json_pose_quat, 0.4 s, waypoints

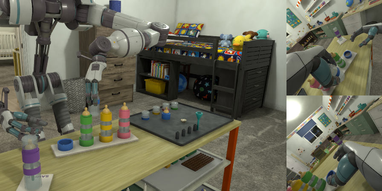R 506 -297 97, 64 73 -25, 75 -66 -1, 72, tips 22 12 153, 29 105 154, 6 104 154. L 529 -57 173, -1 0 -100, -74 68 1, 40, tips 22 -25 153, 30 -84 154, 6 -86 154. Base. Camera 1442 -705 509, -66 70 -27, 72 69 4
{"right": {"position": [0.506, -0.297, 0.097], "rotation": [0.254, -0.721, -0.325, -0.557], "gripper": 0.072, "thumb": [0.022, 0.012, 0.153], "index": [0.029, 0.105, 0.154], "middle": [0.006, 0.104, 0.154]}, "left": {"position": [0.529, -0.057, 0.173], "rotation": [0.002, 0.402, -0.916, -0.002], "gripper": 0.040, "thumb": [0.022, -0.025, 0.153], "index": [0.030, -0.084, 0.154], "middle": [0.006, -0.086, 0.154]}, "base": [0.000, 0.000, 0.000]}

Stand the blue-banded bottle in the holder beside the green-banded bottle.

{"right": {"position": [0.505, -0.297, 0.097], "rotation": [0.255, -0.721, -0.325, -0.557], "thumb": [0.021, 0.012, 0.153], "index": [0.029, 0.104, 0.154], "middle": [0.006, 0.105, 0.154]}, "left": {"position": [0.524, -0.158, 0.154], "rotation": [0.001, 0.362, -0.932, -0.001], "gripper": 0.025, "thumb": [0.023, -0.042, 0.150], "index": [0.029, -0.075, 0.152], "middle": [0.006, -0.079, 0.152]}}
